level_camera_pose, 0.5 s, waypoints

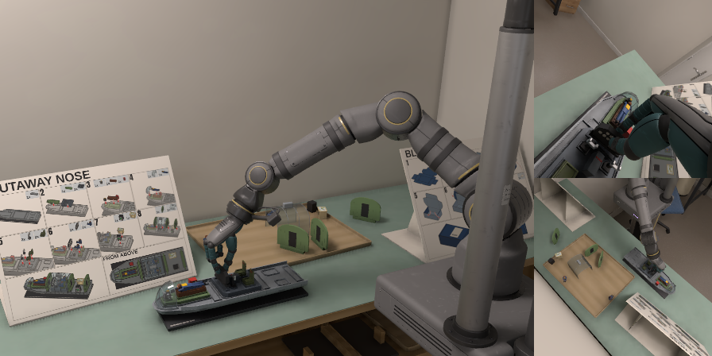R -88 620 1122, 1 100 0, -89 1 -45, 0, tips 13 30 104, 14 45 105, 6 38 53. Base. Camera 710, 1 34 94, 100 -2 0
R478655531501600500411501455000t500500500i500500500m500500500 B500500500

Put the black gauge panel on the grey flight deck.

R478656531495600497408494462000t501510497i502489496m500499501
